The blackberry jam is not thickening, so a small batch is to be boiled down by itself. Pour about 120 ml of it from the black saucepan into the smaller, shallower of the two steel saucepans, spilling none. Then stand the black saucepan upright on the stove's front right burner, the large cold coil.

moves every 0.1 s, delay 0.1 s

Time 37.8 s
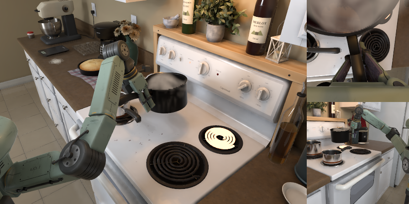C533 R493622434543590505564474428004e452614355

R483485520494479483500e500499504
R485486521496480482500e501501503
R488486522498481482500e502503501
R491487522499481482500
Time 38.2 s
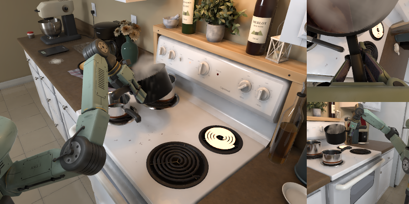C533 R487617443561579511574449456004e452613357

R492489523499481481500
R495491520501483482500
R497491518502485484500
R498493513503489488500
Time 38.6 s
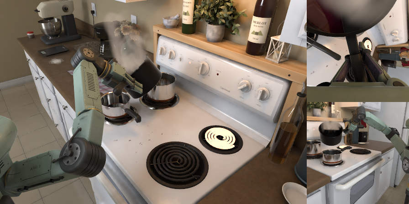C533 R484614452575561526566428479004e452614356

R498495509503492491500
R499496504504496494500
R500496502504498497500
R500497501504499500500
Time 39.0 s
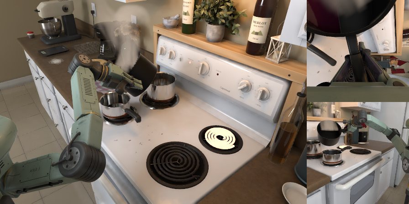C533 R484612456579551534558420486004e452615353

R500497500505499501500
R499497499505500501500
hold
R499497500504500501500
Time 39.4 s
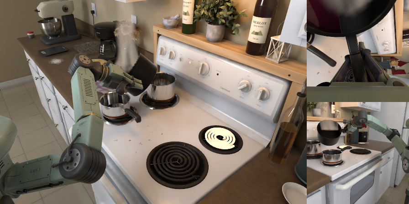C533 R484612456578552535559421485004e453616353

hold
R499497499504500501500
R499497499504500501500
hold
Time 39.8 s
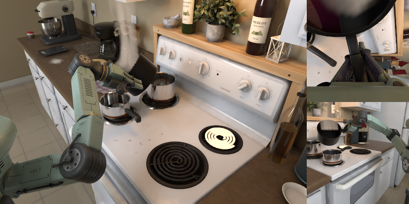C533 R484612456578552535560421485004e453616353

hold
hold
hold
R498497499504500499500
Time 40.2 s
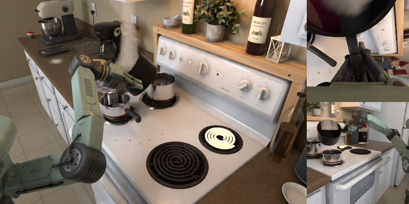C533 R484612456577552535560421485004e453616353

R497497499504500496500
R496496499504500492500
R495496499504500490500
R494496499504500489500
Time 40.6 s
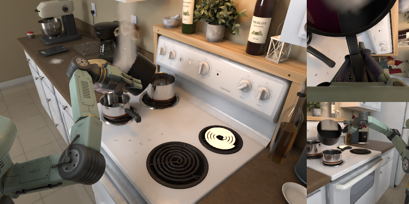C533 R483612456582545536553417484004e452616352

R494497499504500489500
R495497499504500491500
R496497499504500492500
R496498498504500494500
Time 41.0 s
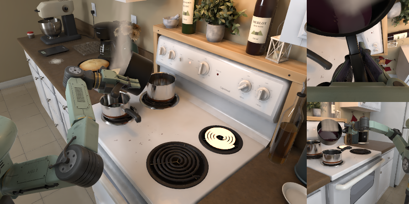C533 R481612456588531536539409483004e452615349

R496498499504500495500
R496498499505500494500
R496498499505500494500
R496499499504500495500
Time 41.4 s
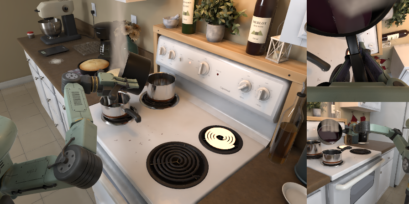C533 R479612455591521536530407481004e451614348

R496498499504500495500
hold
R498498499503500498500
hold
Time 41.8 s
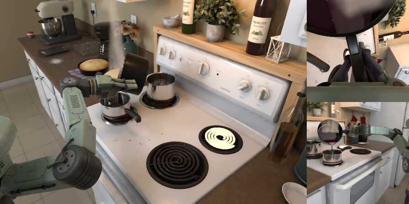C533 R478612455592516537524405480004e451614348

R499497499504500498500
R499497499
R499498499504500499500
hold
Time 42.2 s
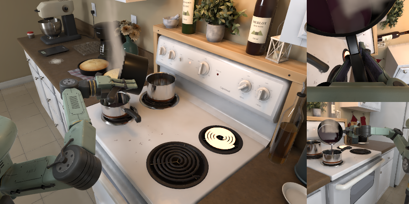C533 R478612455592514537522405480004e451614348

R499498500503500499500
hold
hold
R499497499504500499500
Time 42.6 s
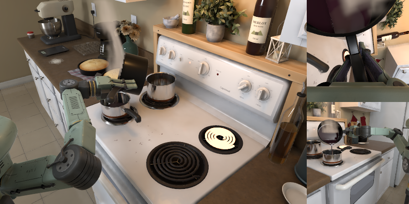C533 R478612455592513537521404480004e451614348

hold
R499498499
hold
hold
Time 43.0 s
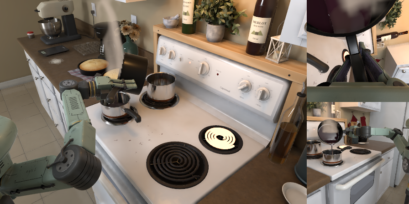C533 R478612455592512537520404479004e451614348

hold
hold
hold
R499497499
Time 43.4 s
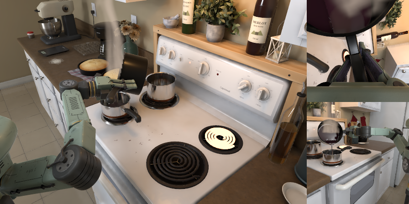C533 R478612455592512537520404479004e451614348

hold
hold
hold
hold
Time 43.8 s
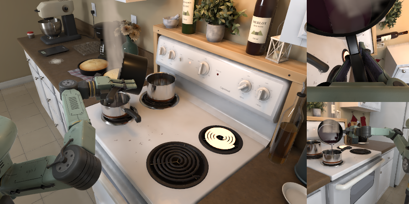C533 R477612455592512537520404479004e451614348

R501497500503500502500
R503496500503500504500
R505496500503500508500
R507496500503500511500
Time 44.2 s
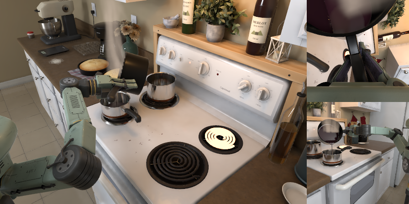C533 R478612455592516537525405480004e451614348

R508497500503500513500
R508497500503500514500
R506498500503500514500
R505498500504501512500
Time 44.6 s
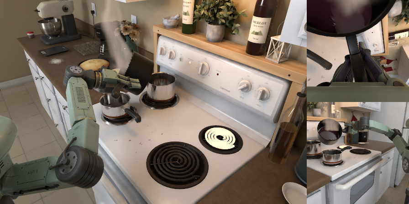C533 R482611455586536536545412482004e452615349

R504498500504501509500
R503498500503500508500
R501498499503500506500
R500498499503500503500
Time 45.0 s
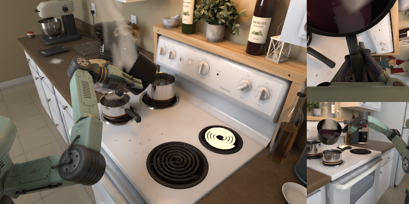C533 R484612456580548536557420482004e452616351

hold
hold
hold
R500498499503500502500
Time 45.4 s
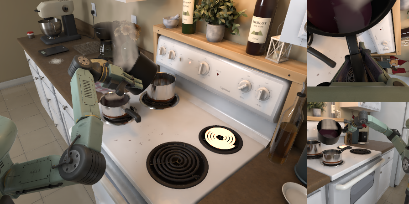C533 R484612456579549536558420482004e453616352

R501499499503500505500
R503499497502500508500
R506500493502500511500
R509502486503500514500
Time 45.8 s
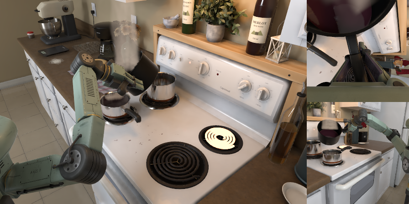C533 R485613455574557535565426483004e453617352

R512503478503500517500
R515504470502500518500
R517505465502500518500
R519507459502500518500
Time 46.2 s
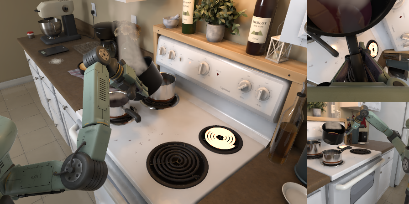C533 R491615444557575535582445486004e454620349

R521509454501500518500e495502478
R521509452501501517500e493499477
R520508452502501516500e491495477
R520507452503501514500e493497480
